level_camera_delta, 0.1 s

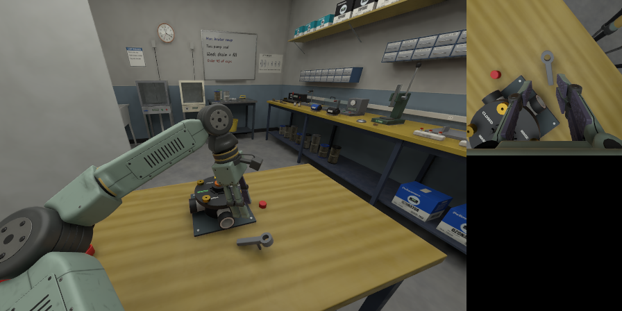R 29 319 356, 30 95 -7, -39 5 -92, 45. Base. Camera 468, 0 43 90, 100 0 0

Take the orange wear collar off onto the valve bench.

R479466538505512511500 B500500500
